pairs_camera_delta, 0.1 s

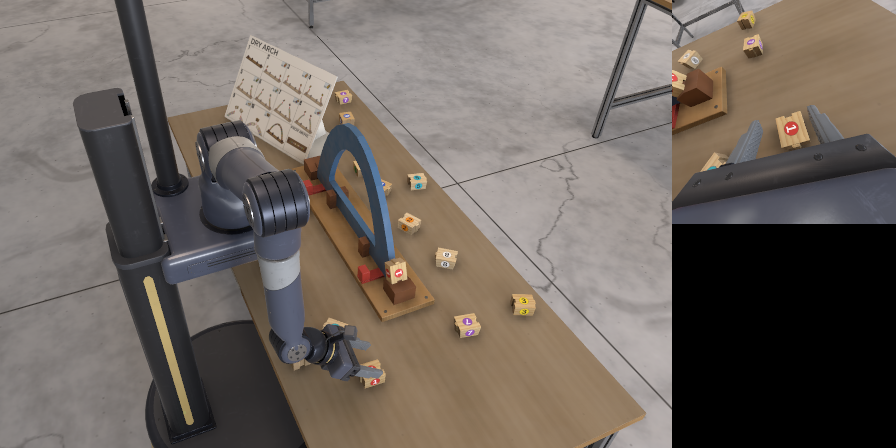R 75 297 1322, 74 30 60, 32 64 -70, 66. Base. Camera 1170, 1 -74 -67

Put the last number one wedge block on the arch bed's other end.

position x=+1 y=+4 z=+3 rotation rx=-0.2 ry=-0.2 rz=-0.1
